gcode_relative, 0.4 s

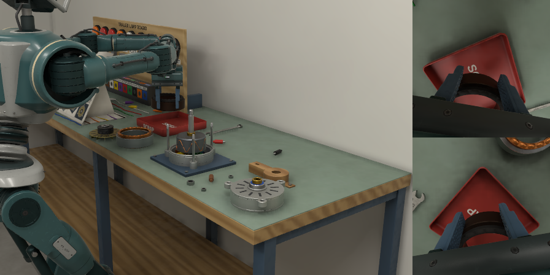R 534 62 953, -2 -3 -100, -84 54 0, 57. L 608 173 956, 3 2 -100, 82 -57 1, 57. Base. Camera -471 -1560 1412, 56 77 -29, 81 -59 0

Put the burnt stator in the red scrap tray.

T1 G91 G1 X1.6 Y3.0 Z-3.0 A0.0 B0.0 C0.0 S55.8
T2 G91 G1 X1.4 Y3.2 Z-3.0 A0.0 B0.0 C0.0 S55.8
